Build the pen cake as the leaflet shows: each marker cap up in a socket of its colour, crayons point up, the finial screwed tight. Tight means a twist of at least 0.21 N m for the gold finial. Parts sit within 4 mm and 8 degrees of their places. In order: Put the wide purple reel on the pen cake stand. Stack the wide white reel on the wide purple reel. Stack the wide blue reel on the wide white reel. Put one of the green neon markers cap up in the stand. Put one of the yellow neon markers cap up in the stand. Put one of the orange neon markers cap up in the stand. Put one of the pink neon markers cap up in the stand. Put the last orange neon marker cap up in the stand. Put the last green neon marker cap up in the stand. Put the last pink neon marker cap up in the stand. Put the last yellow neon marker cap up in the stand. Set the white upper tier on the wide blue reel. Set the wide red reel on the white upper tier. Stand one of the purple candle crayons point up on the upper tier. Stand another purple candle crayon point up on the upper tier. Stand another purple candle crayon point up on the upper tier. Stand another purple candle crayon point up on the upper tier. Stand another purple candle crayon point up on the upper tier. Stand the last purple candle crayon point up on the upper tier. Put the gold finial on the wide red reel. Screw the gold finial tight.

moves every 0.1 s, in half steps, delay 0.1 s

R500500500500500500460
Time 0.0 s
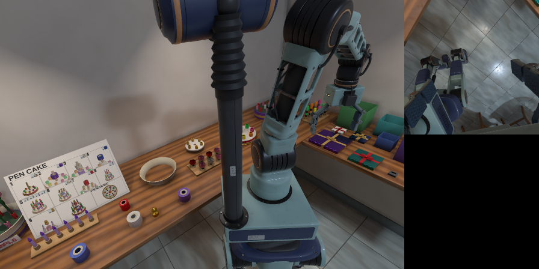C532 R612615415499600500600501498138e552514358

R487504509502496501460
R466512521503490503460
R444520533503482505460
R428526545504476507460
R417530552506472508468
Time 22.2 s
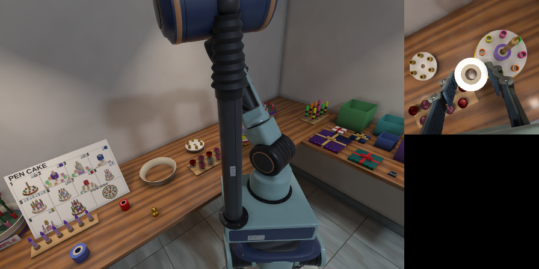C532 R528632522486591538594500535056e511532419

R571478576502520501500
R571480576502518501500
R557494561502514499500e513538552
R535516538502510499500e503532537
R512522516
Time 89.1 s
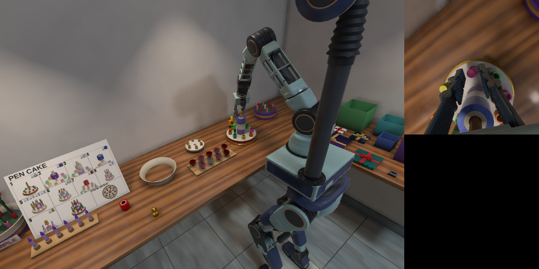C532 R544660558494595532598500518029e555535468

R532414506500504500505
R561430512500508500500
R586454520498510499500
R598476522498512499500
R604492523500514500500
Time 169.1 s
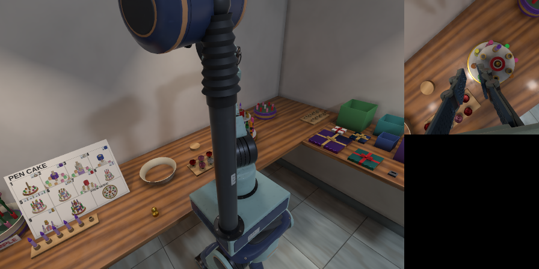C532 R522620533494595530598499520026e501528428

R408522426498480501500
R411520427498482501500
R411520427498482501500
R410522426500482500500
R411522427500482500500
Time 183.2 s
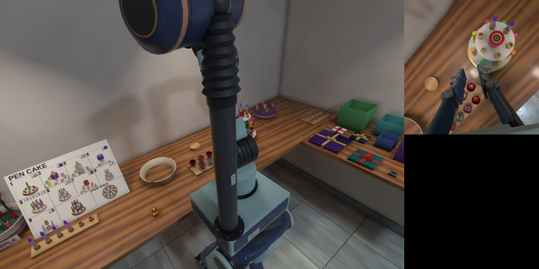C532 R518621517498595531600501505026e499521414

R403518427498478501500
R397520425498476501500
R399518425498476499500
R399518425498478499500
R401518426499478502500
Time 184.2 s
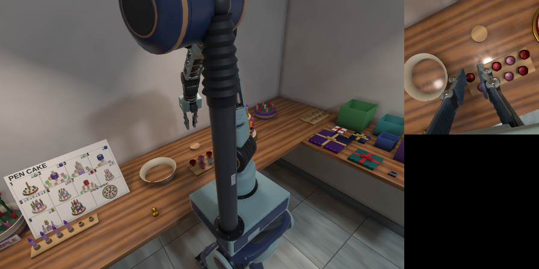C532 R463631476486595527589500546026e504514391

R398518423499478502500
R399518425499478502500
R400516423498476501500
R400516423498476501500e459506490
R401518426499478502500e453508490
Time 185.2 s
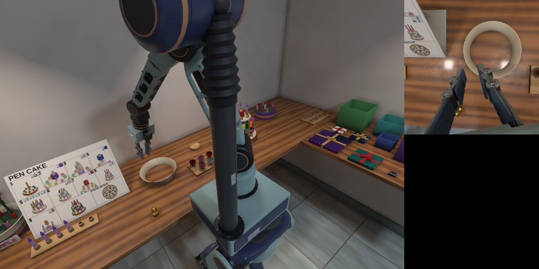C532 R408641433476595519561500579026e482519386

R401518426499478502500
R401516426499476502500
R399516425499476502500
R398518423499478502500
R401518426499478502500
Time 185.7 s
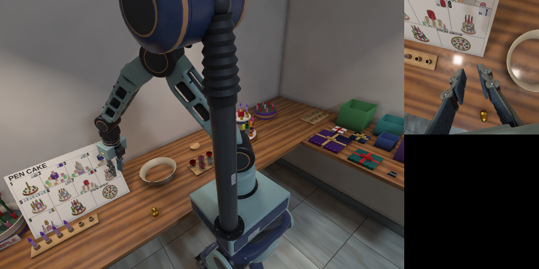C532 R381646412473595513543500590026e466527382

R399516425499476502500e439544481
R401516426499476502500
R401518426500478500500
R401520428500478500500
R401526426499478502500
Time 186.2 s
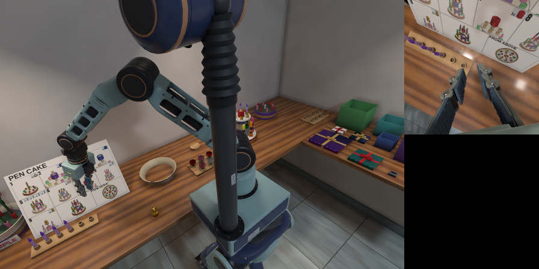C532 R354651391472596507523500597026e448542377

R413540436499480504500
R423554443499482504500
R452560466501490502500
R481552488501496502500
R496530499
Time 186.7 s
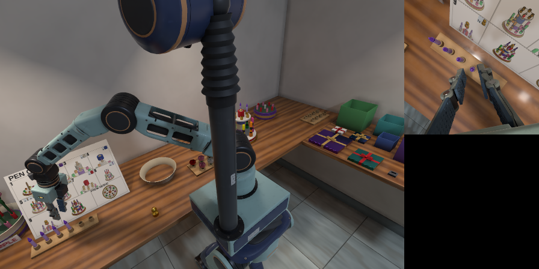C532 R335664376471596503509500600026e435560374

hold
hold
hold
R499514502
R498528501
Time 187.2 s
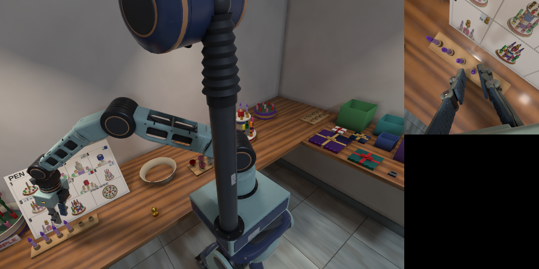C532 R335666377470595502508500600026e435561374

R498540499499500502500
R500542500
R502536501
R500526500
R500514500
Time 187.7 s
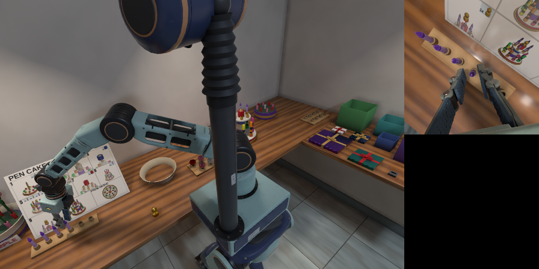C532 R335676377469595502508500600026e433566375

R500504500
hold
R500498500500500500474
hold
hold
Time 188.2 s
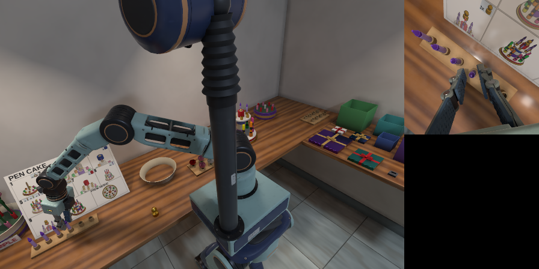C532 R335677377469595502508500600017e433566375

hold
hold
hold
hold
hold
R500476500
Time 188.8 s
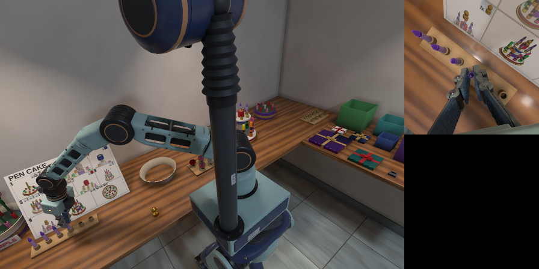C532 R335677377469595502508500600010e433566375

R505452504
R527444523500504500500
R551452545500510500500
R571464561500514500500
R580476568501516498500
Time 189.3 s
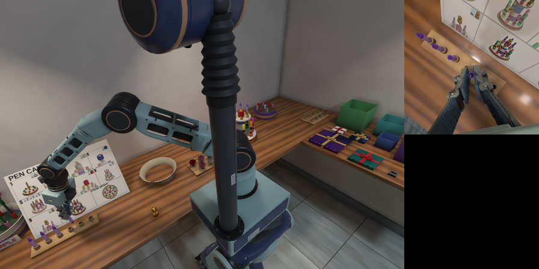C532 R342666383468595504513500599010e441551377

R583484569501516498500
R583486569499516498500
R585484572499516498500
R585484572501516498500
R583486569501516498500
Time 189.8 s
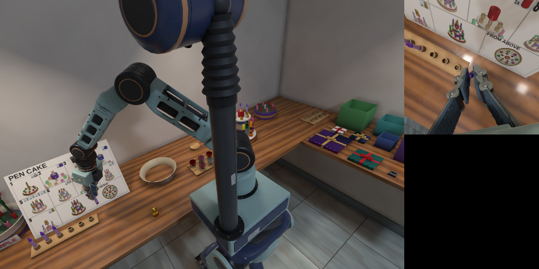C532 R365661403469595508528501596010e454536384

R583486569501516498500
R583484571501516498500
R583484569501516498500
R583484569499516498500
R583486569498516499500e545474518
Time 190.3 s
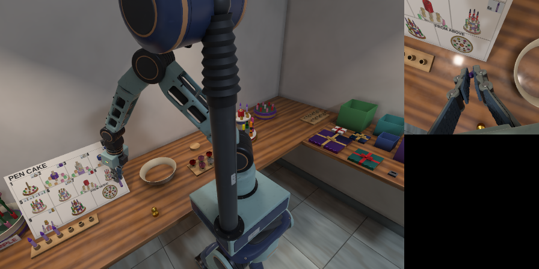C532 R388656422471595513542500591010e467527391

R583484571500516500500e545476516
R581484569501514498500e545480516
R583486569501516498500e545482518
R585486570501516498500e543482517
R585484572501516498500
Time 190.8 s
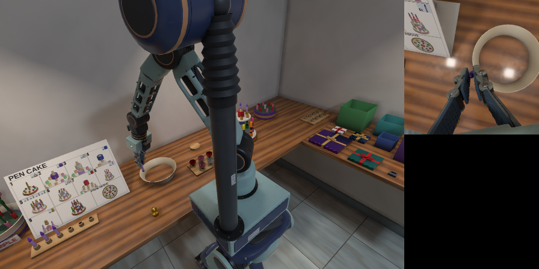C532 R411652441473595517555501584010e480521396

R581484569501516498500
R581486569501516498500
R585486570501516498500
R585484572500516500500
R583484569500516500500
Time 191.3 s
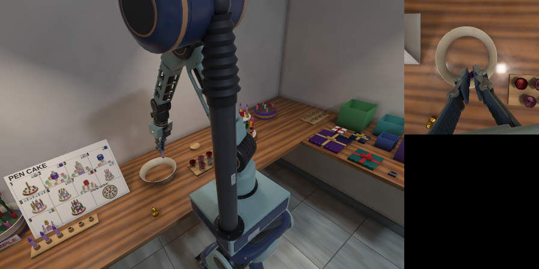C532 R433648461476595520566501575010e491518400

R585486570501516498500
R583486569501516498500
R581484569501516498500
R581484569501516498500
R585484570501516498500
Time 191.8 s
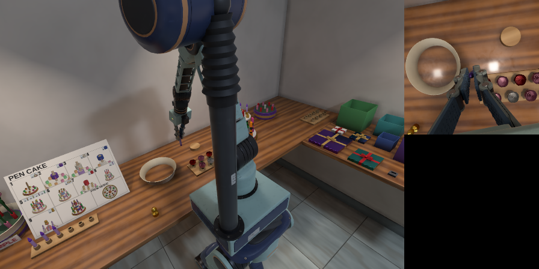C532 R456643480480595524577501564010e498517405

R585484570500516500500
R581486569500516500500
R583486569502516499500
R585484570502516499500
R582484567501516498500
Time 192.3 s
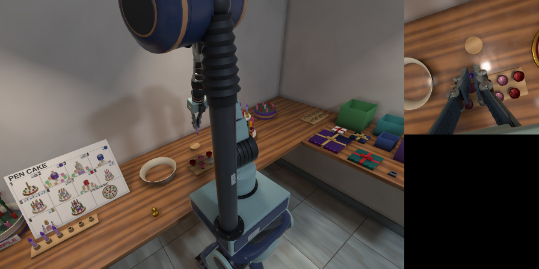C532 R479639499483595527586501552010e502519412

R583484569501516498500
R585484572500516500500
R583484569502516501500e506520542
R583484569502516499500
R583484569502516499500
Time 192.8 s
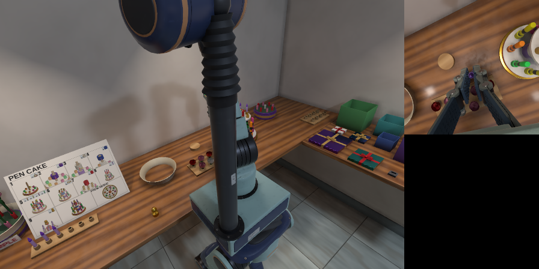C532 R499635517487595528592501540010e504523422

R585484570500516500500
R583484569500516500500
R581484569502516499500
R581488569502516499500
R579494564502516501500
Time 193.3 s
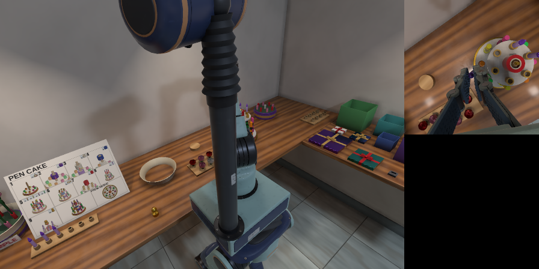C532 R522631536492595529597501526010e508532436

R554510544502510501500
R527524523502506499500
R508520509
hold
hold
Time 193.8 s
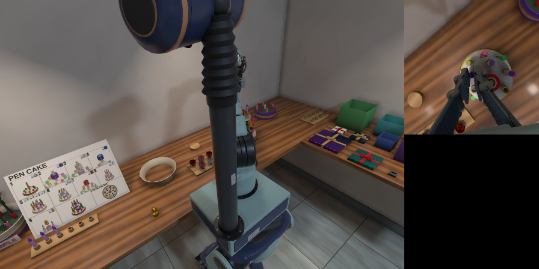C532 R534634546494595531599500517010e513540445

R500498500
R500502500
R500508500498500501500
R502516501
R502518501
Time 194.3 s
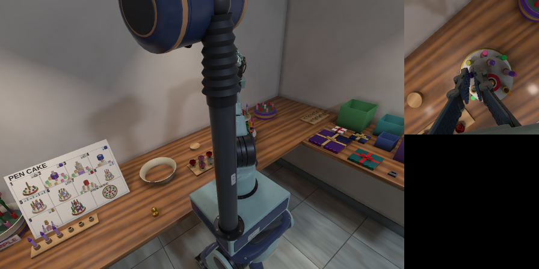C532 R534634546494595530598501517010e513541446

R500520500
R498524499
R498528499
R500518500
hold
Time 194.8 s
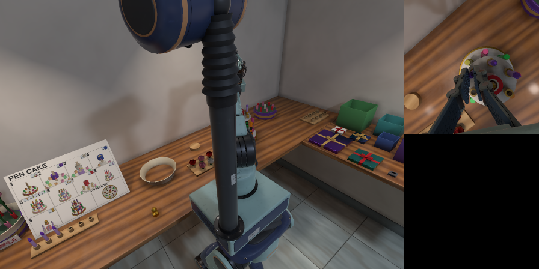C532 R534641547494595530598501517010e514542447

hold
hold
hold
hold
hold
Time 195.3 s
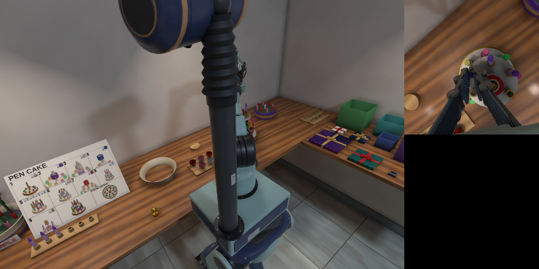C532 R534641546494595530598501517010e514542447

R500502500500500500514
R500502500500500500513
hold
hold
hold
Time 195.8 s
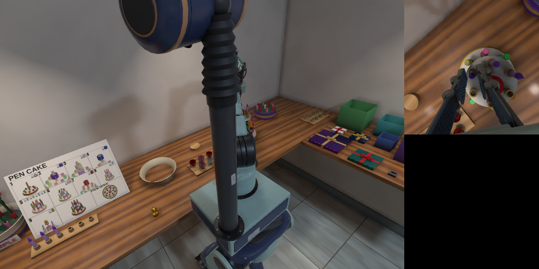C532 R535641546494595530598501517023e514542447

hold
hold
hold
hold
hold
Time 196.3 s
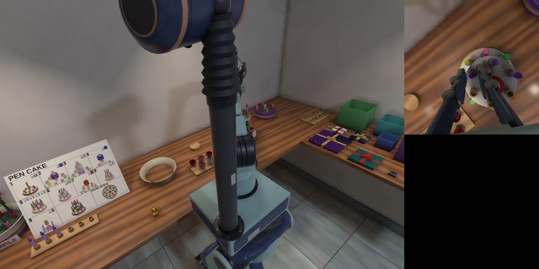C532 R534641546494595530598501517023e514542447

R500474500
R499444498
R490416491500498500500
R477408480500494500503
R452424460500490500500
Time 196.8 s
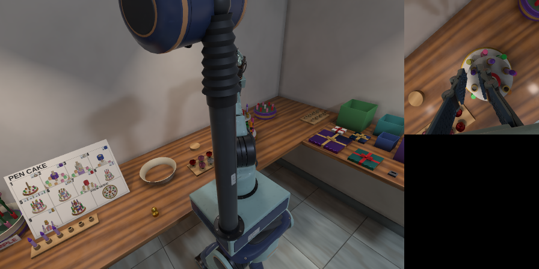C532 R533627545493595530598501519023e513536441

R428454440498486499500
R414482432498482501500
R409500428499482502500e472460435
R411514427498482499500
R410518426498480499500
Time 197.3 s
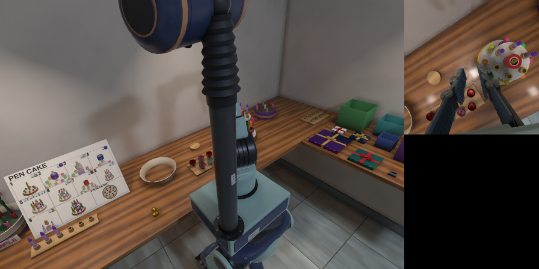C532 R515619530489595530595501531026e507526426

R413520428498482501500
R410522424498482501500
R410520426500482500500
R410520426500482500500
R411520427498480501500
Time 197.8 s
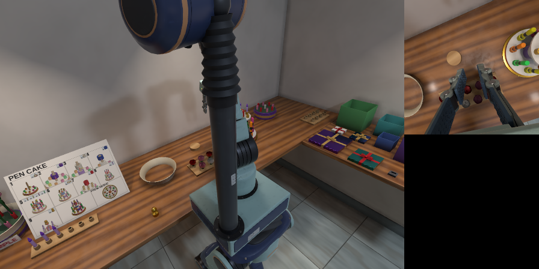C532 R488625507484595527588500548026e504518408

R411520427498480501500
R411520427498482499500
R410520426500482500500
R411520427499482502500
R411520427499482502500
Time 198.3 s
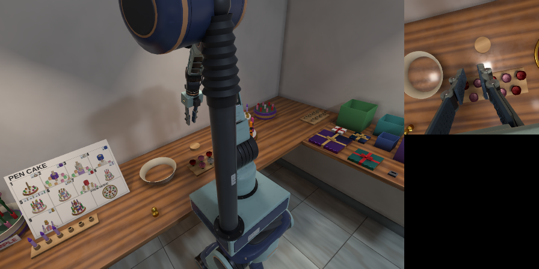C532 R463630487480595524578500563026e503515400

R411520427498480499500
R408520426498480499500
R411520427499482502500
R411520427499482502500
R411520427499482502500
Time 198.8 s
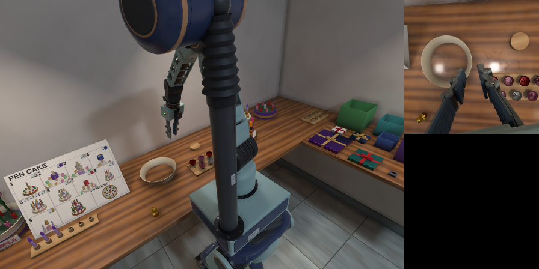C532 R439636466476595520566501575026e498516397

R411520427499482502500
R411520427500482500500
R411518427500482500500
R411518427499480502500
R410520424499480502500
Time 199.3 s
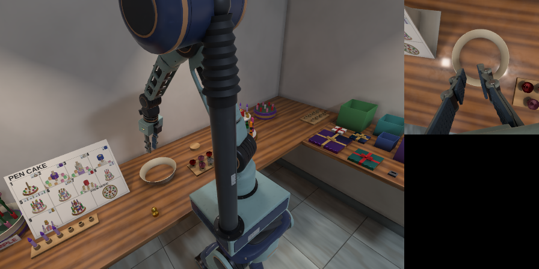C532 R415641446474595516552500586026e488518396

R410520424499482502500
R410520426499482502500
R411518427499482502500e443524487
R413518428500482500500
R411520427500482500500
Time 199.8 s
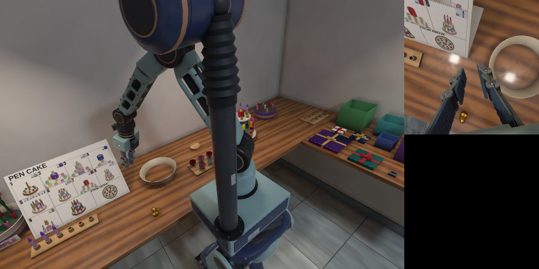C532 R391647425471595511536500593026e472524393

R410520426499482502500
R410520426499482502500
R410520424499480502500
R413520428499480502500
R413518428499482502500
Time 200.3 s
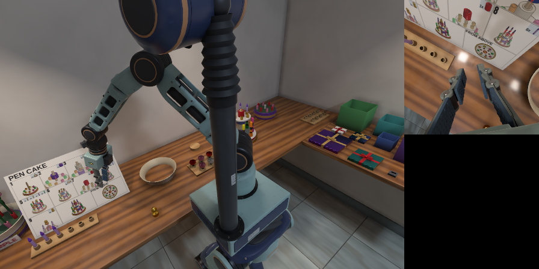C532 R366653405470595505519501598026e456535389

R411518427501482502500
R410520424501482502500
R411522427499482502500
R411520427499482502500
R415520430499482502500
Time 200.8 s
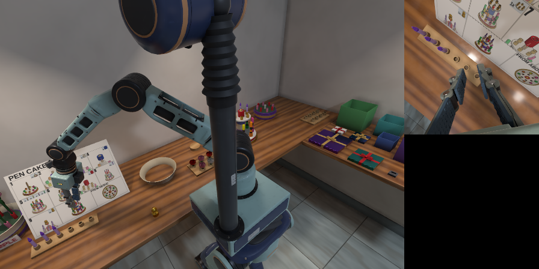C532 R342658384470595500502501600026e440553383

R418522433501484502500
R441530453501488502500
R466534473499494502500
R485520489
R495506496499498502500
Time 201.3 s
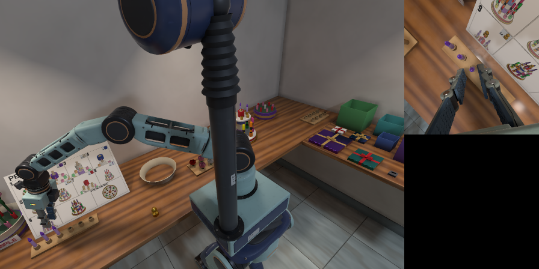C532 R327666371470595497491500600026e431571379

hold
hold
R499516504499502502500
R498530506
R499540504
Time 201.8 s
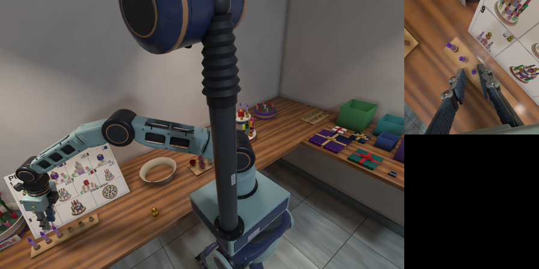C532 R326668371469595497491500600026e430572379

R499540502501500502500
R500536500
R501526498
R500512500
R500504500
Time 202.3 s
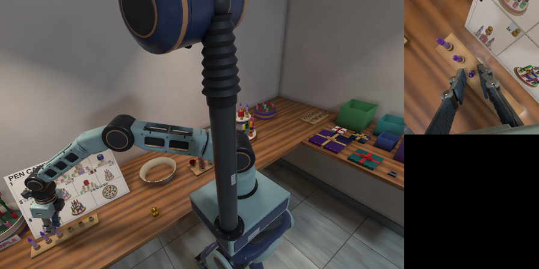C532 R326677371468595497491500600026e429575379

hold
R500500500500500500474
hold
hold
hold
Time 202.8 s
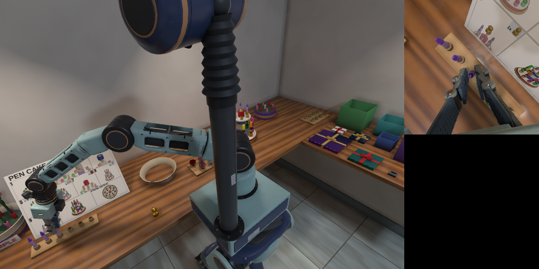C532 R326677371468595497491500600011e429576379

hold
hold
hold
hold
R500476500
R505452504
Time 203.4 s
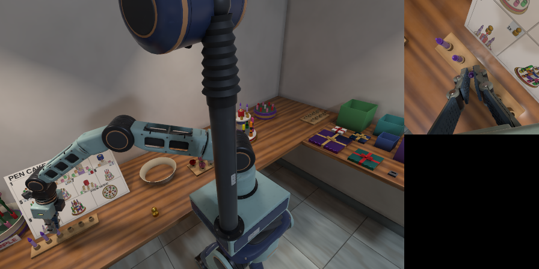C532 R326677371468595497491500600010e429574379

R530444519500506500500
R559452541499512498500
R579464556499514498500
R590476563499516498500
R596484569501518498500
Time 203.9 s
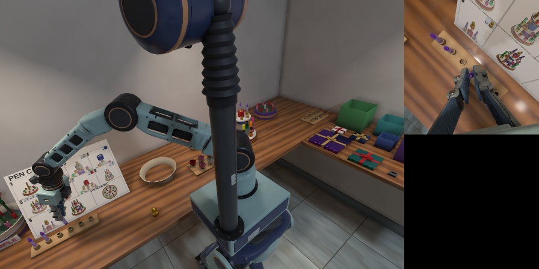C532 R340664381468595500500500600010e440552383

R596484569501518498500
R595486567501518498500
R595486567501518498500
R595486567499518498500
R595484567499518498500
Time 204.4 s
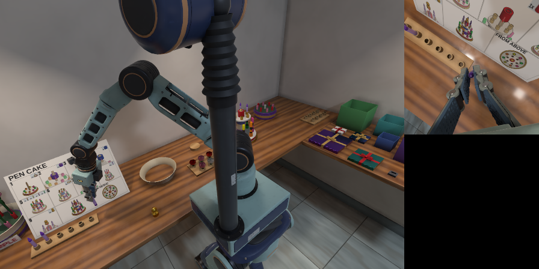C532 R366660400468594506517500599010e456535389

R595484567501518498500
R593484566501516498500
R596486569501518498500
R595486567499518498500
R593484566501518498500
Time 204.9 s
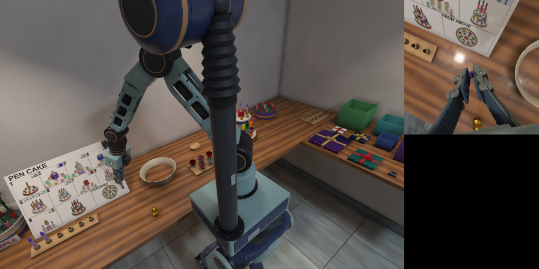C532 R392656418469595511534500594010e473524393

R593484566501518498500
R595484567501518498500
R595486567501518498500
R596486569501518498500
R595484567501518498500
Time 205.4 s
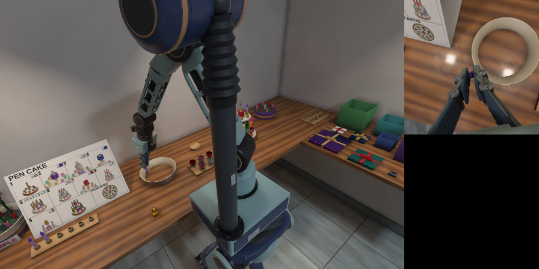C532 R418651437472595516549500587010e489518396

R595484567499518498500
R593486566501518498500
R594486568501518498500
R595484567501518498500
R597484567501518498500
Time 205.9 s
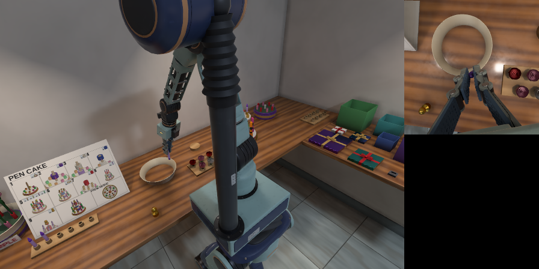C532 R444647455475595520563500578010e501515397

R595486567501518498500
R597486567501518498500
R597484567501518498500
R597484567501518498500
R597486567500518500500
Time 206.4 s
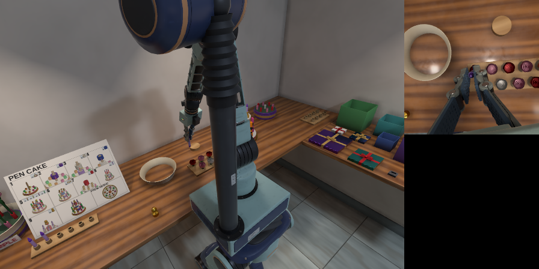C532 R470642474479595523575500566010e507515399

R597486567501518498500
R593486566501518498500
R593484566501518498500
R593484564501518498500e503508532
R597484567502518499500e502510536
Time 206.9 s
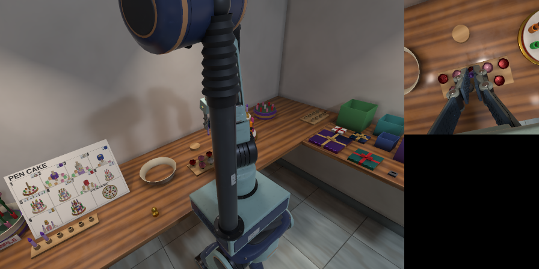C532 R496638492483595526585501553010e510516406

R595486567502518499500
R597484567500520500500
R595484565500518500500
R595484565501518498500
R595484567502518499500
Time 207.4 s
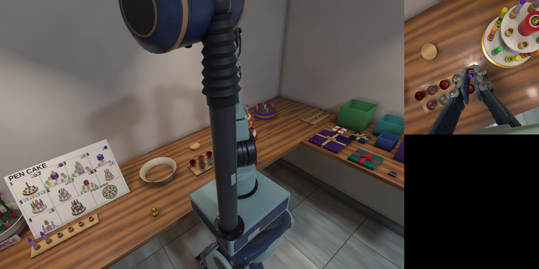C532 R522634511488595529593501538010e513521420

R593484566502518499500
R595486567502518499500
R593488564501518498500
R582494559502516501500
R557510540502512501500
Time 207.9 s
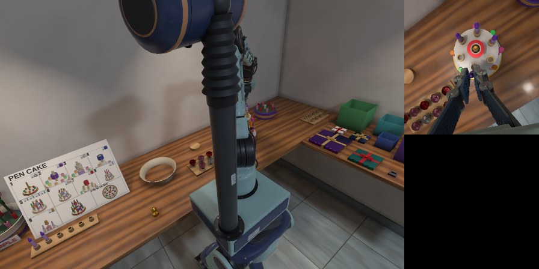C532 R548630529493595530598500522010e520531435

R528524519502506499500
R508518507
hold
hold
hold
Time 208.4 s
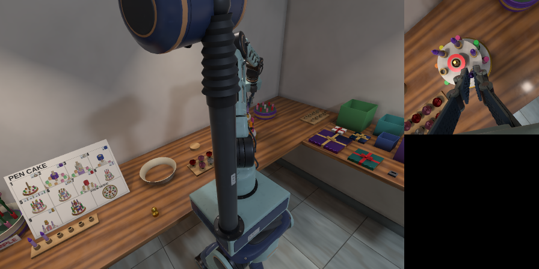C532 R554633533495595531598500518010e522534438

R498510499498500499500
R498518501
R499520502498500499500
R500520500
R500524500
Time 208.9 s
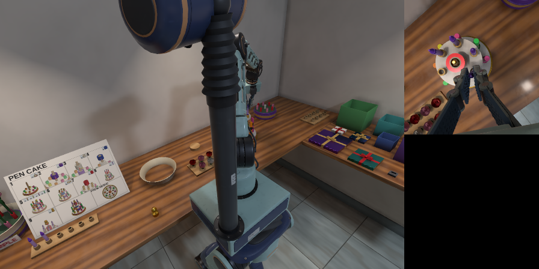C532 R553637534495595530598500518010e522535440

R500528500
R500516500
R500504500
hold
hold
